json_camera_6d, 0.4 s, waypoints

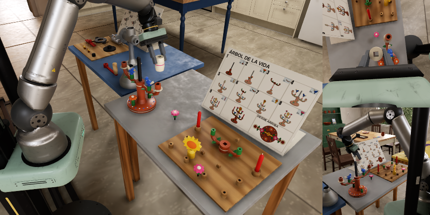R -7 -204 1040, 27 94 22, -83 35 -44, 37. Base. Camera 1514, -1 -80 -60
{"arm": {"position": [-0.007, -0.204, 1.040], "rotation": [0.487, 0.067, -0.871, -0.829, 0.348, -0.437], "gripper": 0.037}, "base": [0.000, 0.000, 0.000]}

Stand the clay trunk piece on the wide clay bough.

{"arm": {"position": [-0.096, -0.269, 1.014], "rotation": [0.556, 0.035, -0.831, -0.773, 0.390, -0.500], "gripper": 0.032}, "base": [0.000, 0.000, 0.000]}
